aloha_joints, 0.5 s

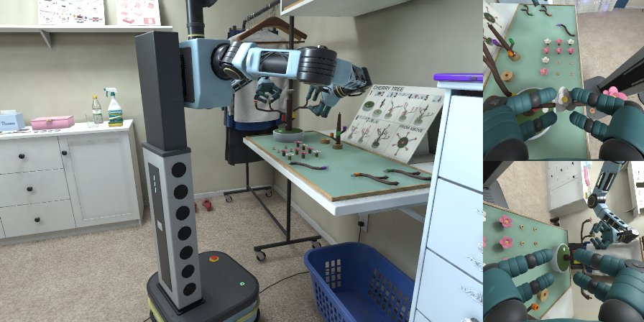R joints 53 82 -62 100 150 -77 -77, 402 -245 1031, -11 90 -42, 23 44 87, 24, tips 19 -20 109, 19 20 109, -19 21 109, -19 -21 109. L joints 47 23 -33 95 90 -101 34, 443 32 1023, -27 -65 -71, -93 37 1, 16, tips 19 16 110, 19 -16 109, -19 -16 109, -19 16 109. Torso joints 709. Base. Camera -526 -1061 1168, 56 78 -29, 80 -59 -3
[0.822, 0.402, -0.577, 1.656, 1.579, -1.767, 0.597, 0.14, 0.019, 0.016, 0.110, 0.019, -0.016, 0.109, -0.019, -0.016, 0.109, -0.019, 0.016, 0.109, 0.928, 1.437, -1.089, 1.748, 2.614, -1.350, -1.339, 0.21, 0.019, -0.020, 0.109, 0.019, 0.020, 0.109, -0.019, 0.021, 0.109, -0.019, -0.021, 0.109, 0.709, 0.000, 0.000, 0.000]

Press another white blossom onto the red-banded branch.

[0.835, 0.366, -0.598, 1.685, 1.566, -1.752, 0.655, 0.15, 0.019, 0.016, 0.110, 0.019, -0.016, 0.109, -0.019, -0.016, 0.109, -0.019, 0.015, 0.109, 0.927, 1.442, -1.089, 1.752, 2.616, -1.349, -1.342, 0.22, 0.019, -0.020, 0.109, 0.019, 0.020, 0.109, -0.019, 0.020, 0.109, -0.019, -0.020, 0.109, 0.709, 0.000, 0.000, 0.000]
